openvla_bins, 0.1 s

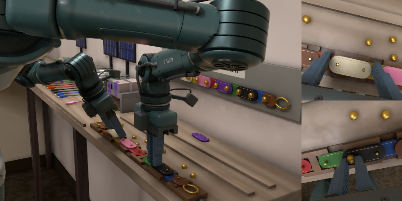R 9 131 822, -1 97 26, 50 23 -84, 12. L -101 81 1028, 40 80 45, 49 22 -84, 71. Base. Camera 359, 0 -97 -25

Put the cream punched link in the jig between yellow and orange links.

128 130 129 128 128 128 0 128 128 128 128 128 128 163 128 128 128
